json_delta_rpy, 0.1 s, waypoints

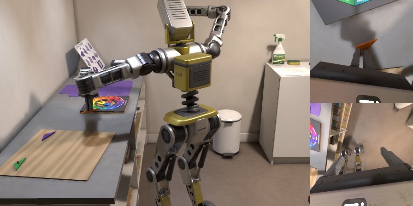R 394 -249 355, 0 0 -100, 0 -100 0, 110. L 371 395 77, 0 0 -100, -91 -41 0, 11. Base. Camera -1405 1116 794, 78 -51 -35, -56 -83 -3

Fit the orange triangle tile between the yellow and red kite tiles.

{"right": {"position": {"x": -0.1, "y": -0.3, "z": -0.2}}, "left": {"position": {"x": 70.8, "y": -56.6, "z": 0.0}, "rotation": {"roll": 0.1, "pitch": 0.0, "yaw": -1.9}, "grip": 0.00}}
